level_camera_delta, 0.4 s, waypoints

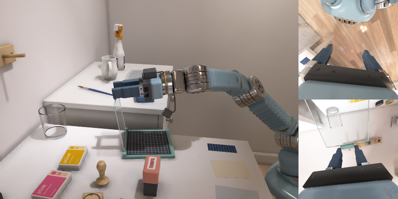R -84 247 625, -99 13 -5, 6 0 -100, 40. L 578 274 533, 0 100 0, 61 0 -79, 94. Camera 1179, 1 40 92, 100 -2 0

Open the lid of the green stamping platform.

R480507498499499509512 L500500500
